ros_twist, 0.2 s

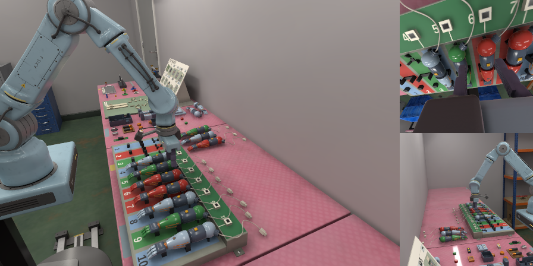R 512 -141 76, -1 -1 -100, 1 -100 1, 48. Base. Camera 360 -822 492, 33 84 -44, 92 -38 -3

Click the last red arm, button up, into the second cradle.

twist: {linear: {x: 0.180, y: 0.147, z: 0.000}, angular: {x: 0.00, y: 0.00, z: 0.00}}
gripper: {position: 0.048}
cmd_vel: {linear: {x: 0.000, y: 0.000}, angular: {z: 0.00}}
